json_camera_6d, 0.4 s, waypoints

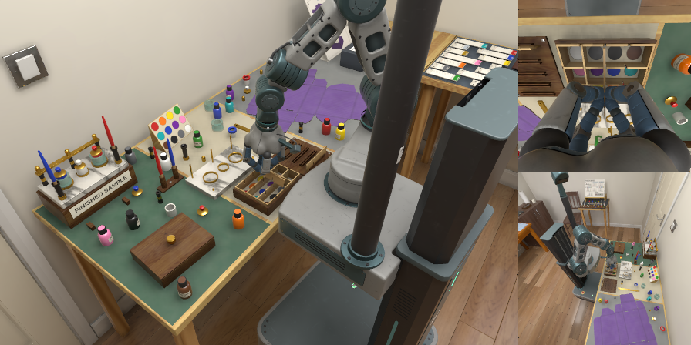R 10 -16 1147, -6 67 74, -99 4 -12, 3, tips 0 -11 156, 11 0 156, 0 11 156, -11 0 156. Base. Camera 1595, -3 -74 -67
{"arm": {"position": [0.010, -0.016, 1.147], "rotation": [0.109, 0.739, -0.665, -0.992, 0.043, -0.115], "gripper": 0.003, "thumb": [0.000, -0.011, 0.156], "index": [0.011, 0.000, 0.156], "middle": [0.000, 0.011, 0.156], "ring": [-0.011, 0.000, 0.156]}, "base": [0.000, 0.000, 0.000]}

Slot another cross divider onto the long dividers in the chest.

{"arm": {"position": [0.011, -0.005, 1.157], "rotation": [0.110, 0.739, -0.665, -0.992, 0.043, -0.116], "gripper": 0.000, "thumb": [0.000, 0.007, 0.145], "index": [-0.019, 0.000, 0.133], "middle": [0.000, -0.019, 0.133], "ring": [0.020, 0.000, 0.133]}, "base": [0.000, 0.000, 0.001]}
